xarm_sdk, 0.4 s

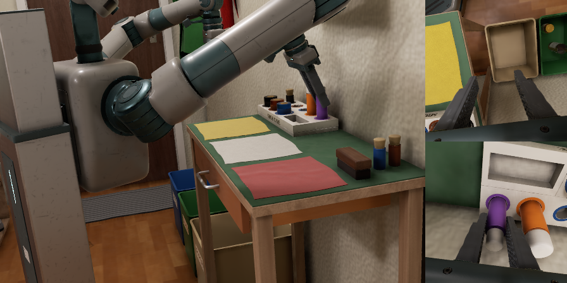R 643 -186 863, 38 -15 -91, 36 93 0, 30. L 571 231 907, 0 0 -100, 36 93 0, 60. Base. Camera -380 -1206 1176, 51 81 -27, 83 -55 -9
right.set_servo_cartesian([643.4, -185.7, 863.4, -180.0, 23.9, 159.0])
right.set_gripper_position(199)
left.set_servo_cartesian([570.6, 231.4, 907.3, -179.8, -0.1, 158.9])
left.set_gripper_position(397)
base.move(0.0, 0.0, 0.0)

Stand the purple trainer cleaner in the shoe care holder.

right.set_servo_cartesian([643.7, -185.0, 851.7, -179.8, 23.8, 159.1])
right.set_gripper_position(148)
left.set_servo_cartesian([570.8, 231.7, 907.2, -179.8, -0.1, 158.9])
base.move(0.1, 0.0, 0.0)
